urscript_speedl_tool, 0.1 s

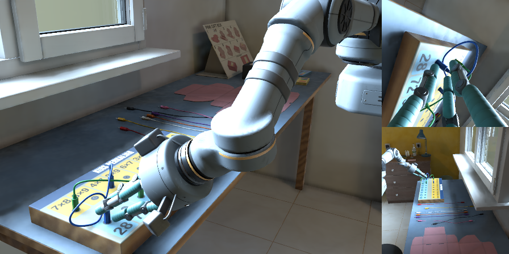R -137 356 551, -70 61 38, -65 -30 -70, 24. Camera 430, 0 35 94, 100 0 0

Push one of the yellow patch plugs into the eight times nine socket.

speedl(in_tool([-0.012, 0.003, -0.094, -0.02, 0.07, -0.01]), a=5)
rq_move(208)
